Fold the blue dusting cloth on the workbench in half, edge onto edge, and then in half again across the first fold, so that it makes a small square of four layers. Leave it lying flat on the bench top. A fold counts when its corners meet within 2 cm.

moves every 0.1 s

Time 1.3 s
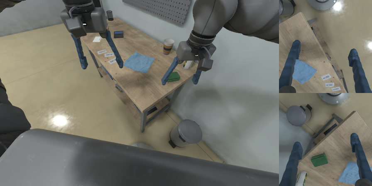C555 R543579320500600500400500496124e620527292 L464560324500600500400500496124e385520313

R500500500500500500497 L500500500500500500497
R498501503500503501500 L500502505500499500500
R495504509499507501492 L500506512500496500492
R492507516498512503500 L500510521501493501500
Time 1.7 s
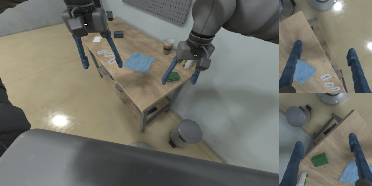C555 R542580322499600500400499500116e620528292 L464561326500600500400500494116e385520313

R489509523497517503495 L500514529501490501495
R487511528497521504500 L500517534502489501500
R485512531497523505495 L500519538502488501495
R484513532497525505500 L499520540502487501500
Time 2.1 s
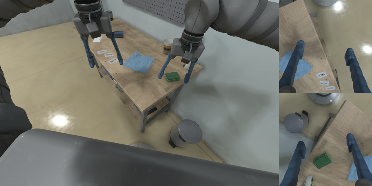C555 R538583330494600497402495522106e617531296 L464566336499600501402499482106e386522315

R484513532497525505495 L500520542502486501495
R483513533497525505500 L499520542502486501500
R483513533497525506495 L499520542502486501495
R483513533498525506500 L499520542502487501500
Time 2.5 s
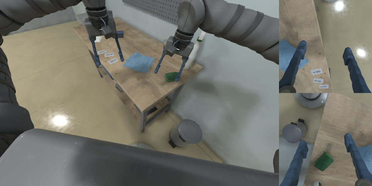C555 R533587340488599495412492547096e612537301 L464572349497600502405498468096e389525318

R484513533498525506495 L500520541502487501495
R484513533498525505500 L500520541503487501500
R484513533497526505495e484522512 L500520542503486501495
R483513533497526505500 L499520542503486501500
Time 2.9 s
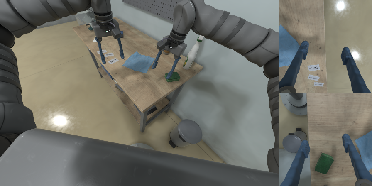C555 R529590349482598496426489567086e608542305 L463578360496600503410498456086e393528321

R483513533497525505495 L500521542502486501495
R484513534497525505500 L500520542502486501500
R483513533497525506495 L500520541502486501495
R484513534497525506500 L499521541503487501500e518514513
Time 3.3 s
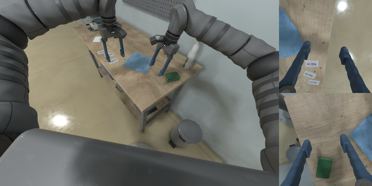C555 R523595360475597498450489586076e602548308 L463585375494600504419498442076e398530325

R484514533497525506497 L499521540503487501497
R484514533497525505500 L499523540503487501500
R484516532497525505500 L500524539502487501497
R485517531498526505497 L500526537502486501500
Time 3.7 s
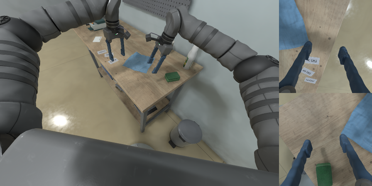C555 R518599370470595502475491596070e596554311 L463592387492600505428498431070e404535329

R486519530498526505495 L500528536502487501500
R486519529498526505500 L500530535503487501500
R487520528497525505500 L499531534503487501495
R486520528497525506500 L499531534503486501500
